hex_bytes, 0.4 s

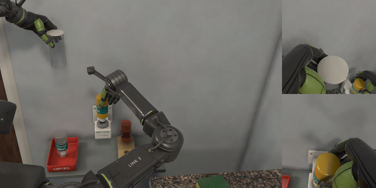R -129 657 995, -39 92 9, 23 1 97, 42, tips 16 17 125, 21 75 126, 4 74 125, -12 68 122, -27 70 109. L -296 386 978, 58 82 -4, -6 -1 -100, 51, tips 15 -13 124, 21 -79 125, 3 -78 125, -13 -70 121, -27 -72 109. Camera 926, 2 52 85, 100 -4 0

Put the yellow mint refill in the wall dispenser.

7F4800820800800800B718008008008008008008008008008008008008008008008048028028008008009E58127F67FF8008008008008008007FF7F980F800800800
